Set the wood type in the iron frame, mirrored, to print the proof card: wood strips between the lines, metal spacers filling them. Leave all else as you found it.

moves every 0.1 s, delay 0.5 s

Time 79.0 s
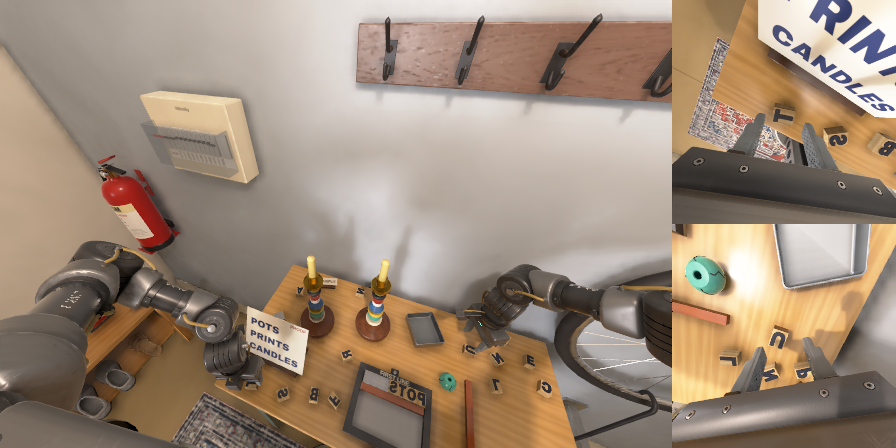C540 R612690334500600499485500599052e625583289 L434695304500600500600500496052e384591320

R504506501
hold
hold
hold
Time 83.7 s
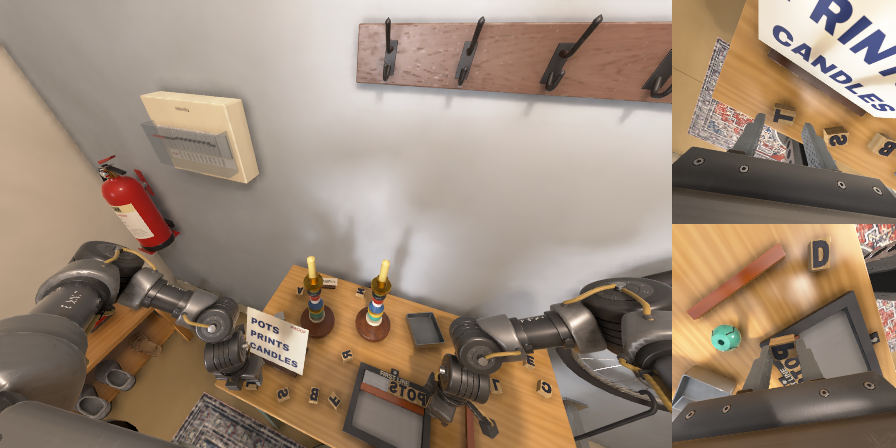C540 R558691288500600500446499416033e611590297 L435695304501600500600499496052e384591320

R499508499500499500500
hold
hold
hold
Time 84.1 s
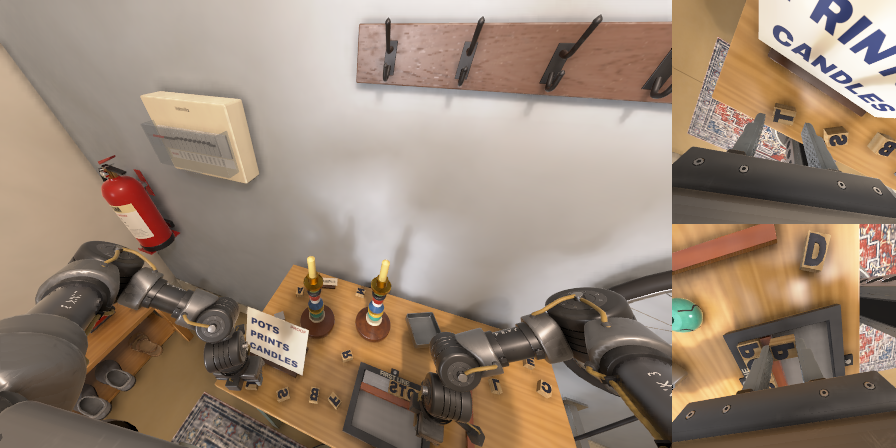C540 R551697283499600499464499407033e604598298 L434695304500600500600500496052e384591320

R500502500
R501503501
R503505502501501500500
R504505502
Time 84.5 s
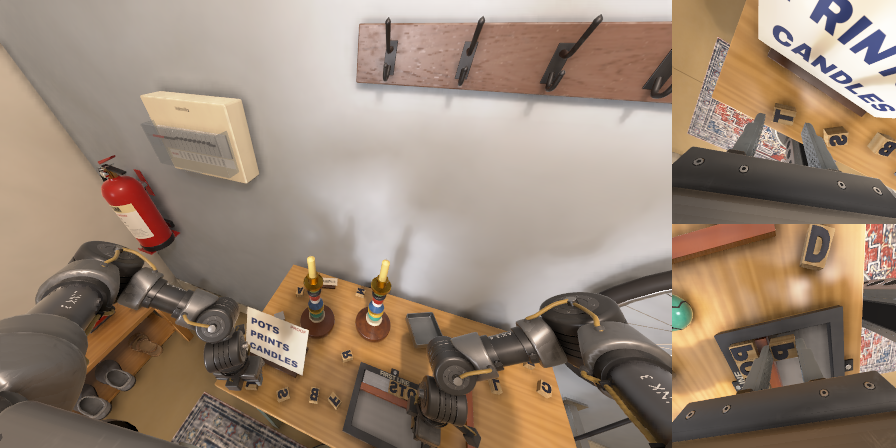C540 R551699283499600499465499406033e604599297 L434695304500600500600500496052e384591320

R504505501
R503503501
R501503501
R500503501
hold
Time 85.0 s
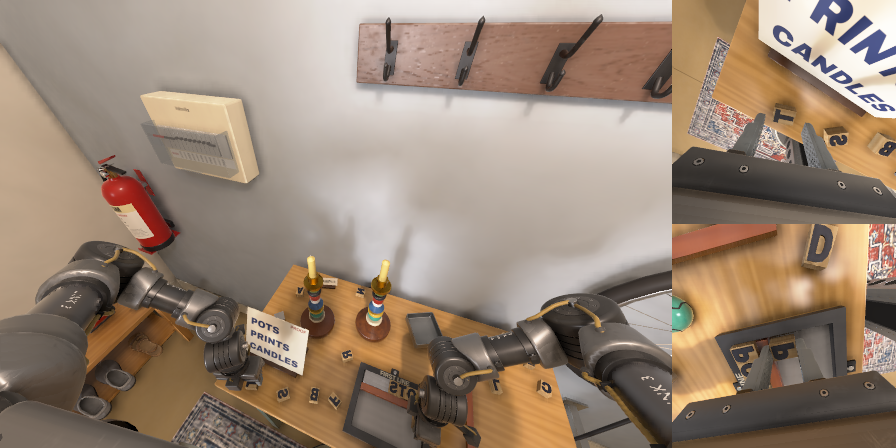C540 R552700283500600500464500407033e605599297 L434695304501600500600500496052e384591320

hold
R500502501500500500510
R500502501500500500508
hold
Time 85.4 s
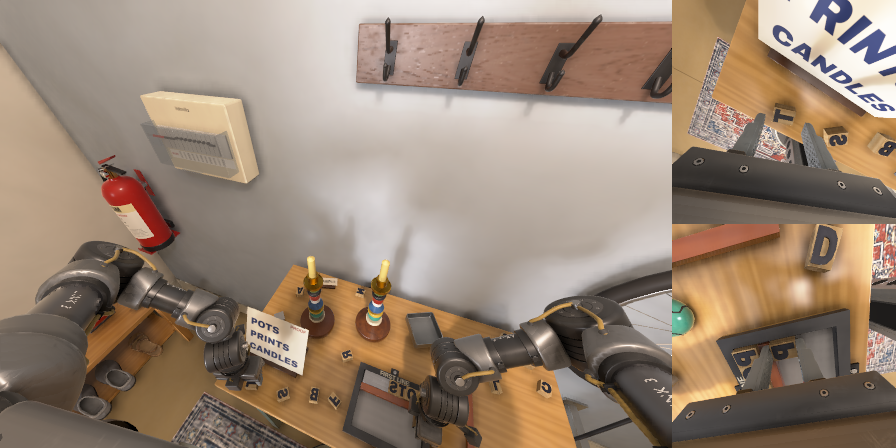C540 R552701284499600500464500407033e605600296 L434695304500600500600500496052e384591320

hold
R500498500
R500489501501500500500
R495482505501503500500
R482481515500510500500
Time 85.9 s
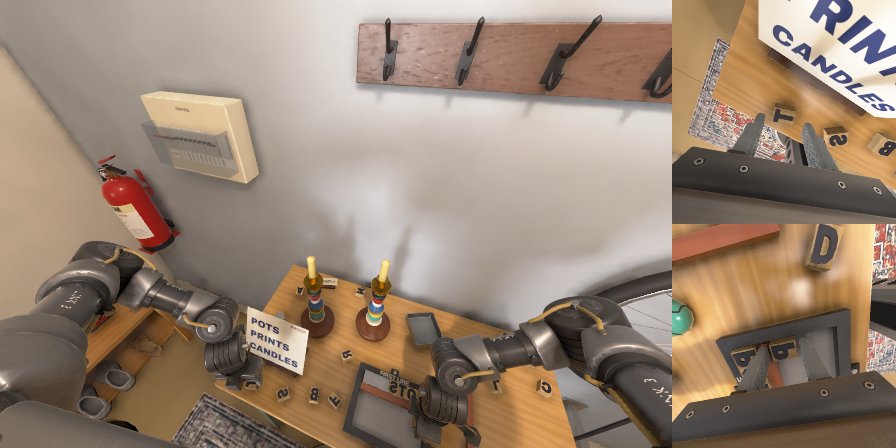C540 R552701284500600500464500407043e605600296 L434695304500600500600500496052e384591320

R469485526500516500511
R459490536500522499500
R454495540500526499500
R452498542500527500500
